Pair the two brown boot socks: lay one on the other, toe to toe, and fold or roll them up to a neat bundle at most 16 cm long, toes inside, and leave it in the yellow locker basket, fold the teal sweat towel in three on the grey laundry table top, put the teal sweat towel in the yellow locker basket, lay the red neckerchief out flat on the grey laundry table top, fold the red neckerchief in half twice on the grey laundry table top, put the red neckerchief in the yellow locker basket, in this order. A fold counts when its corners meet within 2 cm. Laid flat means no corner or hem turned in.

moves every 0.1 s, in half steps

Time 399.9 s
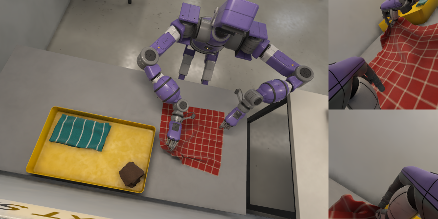C569 R535747289483576438481435426000t516538623i517553624m507545563r490543556e500703391 L612753326491599490565513575026t516482624i515425625m507456575r490460566e701700378

L467490418498490501500
L469490417498490501500
L467490418500492500500
L467490418498492501500
L471492425498492501500e444492465
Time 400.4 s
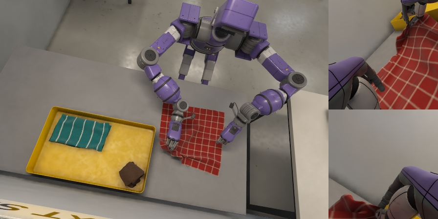C569 R535747289483576438481435426000t516538623i517553624m507545563r490543556e500703391 L602751303492599490558513580025t516481624i515425625m507456575r490460566e687698366

L477494438498492501500
L484494459
L493498481
hold
hold
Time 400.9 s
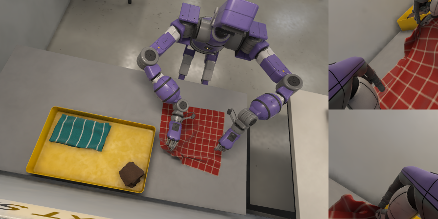C569 R535747289483576438481435426000t516538623i517553624m507545563r490543556e500703391 L599750295492599489556514582025t516481624i515425625m507456575r490460566e679698362

hold
R500502500497512499500e514500488 L517498494500506500500
R502502499494524501500 L535496485501514497500
R504504496491540505500 L558496473501522497500
R503506492488552506500e576524450 L574494465504528498500
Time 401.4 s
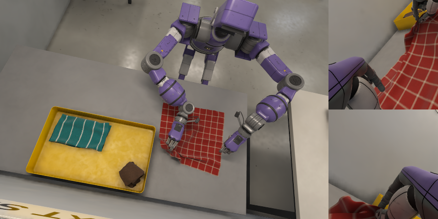C569 R535747289469573439467432435000t515538623i517553624m507545563r490543556e506705387 L608749291492599490566512574025t516481624i515425625m507456575r490460566e682698364

R504508491487556509500 L581492461502532499500
R505506493488556511500 L580492464501532497500
R506506495491548509500 L566496471501526497500
R504504496495534507500 L546496479501520497500
R501502497497518504500 L521498489
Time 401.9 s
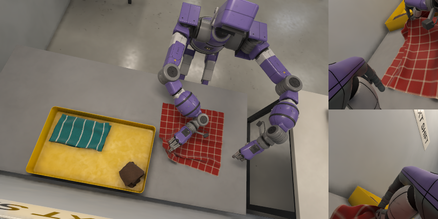C569 R535748287442565451450424458000t515538623i517553624m507545563r490543556e528713377 L625747284491599494581510558025t516481624i515425625m507456575r490460566e684704364

hold
R498500501498502501500
L500500500500500500500
hold
hold
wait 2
